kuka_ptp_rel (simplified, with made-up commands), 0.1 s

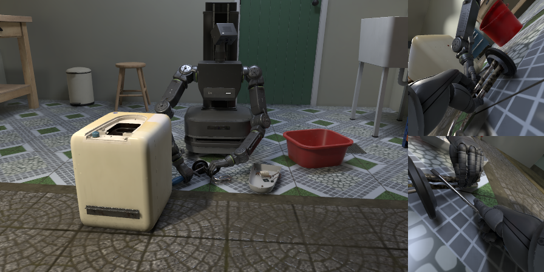R joints 50 26 -77 46 101 -45 -49, 542 -155 -4, -23 3 -97, 58 81 -11, 0, tips 53 82 65, 19 38 46, 5 26 53, -9 24 52, -24 36 63. L joints 28 11 -46 55 108 -39 -98, 514 -41 28, 20 -48 -85, -22 83 -52, 0, tips 13 -32 103, 18 -48 106, 4 -42 103, -10 -40 103, -23 -45 91. Torso joints 49. Base. Camera 2111 3 779, -95 -5 -31, -5 100 0

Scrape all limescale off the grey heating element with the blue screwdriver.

R: PTP_REL {A1 0.21, A2 -0.33, A3 -0.37, A4 -0.31, A5 -0.77, A6 0.63, A7 2.03}
L: PTP_REL {A1 0.02, A2 -0.05, A3 0.03, A4 -0.11, A5 0.02, A6 -0.04, A7 -0.08}
L: GRIP(0.0)
L: SET_index({index_x -0.1, index_y 0.7, index_z -0.9})
L: SET_ring({ring_x 0.3, ring_y 1.3, ring_z -1.3})
